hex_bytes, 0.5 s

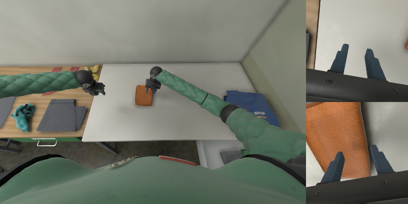R -15 795 585, -19 98 0, 98 19 0, 52. L -348 671 479, 0 97 26, 100 0 0, 33. Base. Head 0 58. Camera 1673, 0 85 52, 100 0 0

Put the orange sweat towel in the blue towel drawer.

80B83D98C7EC7F780187C800800800800800800B33800800800800800
